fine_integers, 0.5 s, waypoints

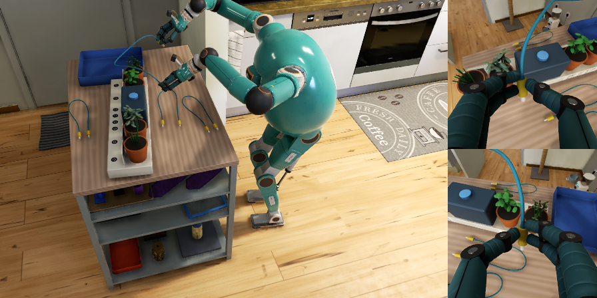R 568 -179 304, 76 18 -63, 30 -95 8, 6, tips 0 -11 144, 12 11 146, -12 12 146. L 564 172 307, 76 -20 -61, -29 -96 -5, 6, tips 0 12 144, 12 -10 146, -12 -11 147. Base. Camera 523 1566 1293, -11 -71 -70, -99 13 2
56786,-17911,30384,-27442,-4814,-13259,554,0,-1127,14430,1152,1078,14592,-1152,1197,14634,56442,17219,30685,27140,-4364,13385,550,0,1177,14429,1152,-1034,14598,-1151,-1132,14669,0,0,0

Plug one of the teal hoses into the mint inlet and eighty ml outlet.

58293,-16803,31468,-26641,-3545,-14184,0,0,1770,12617,1152,-1279,13412,-1151,-1279,13349,58192,16580,31528,26460,-3409,14172,0,0,-1830,12573,1151,1357,13367,-1152,1520,13312,0,-8,-4
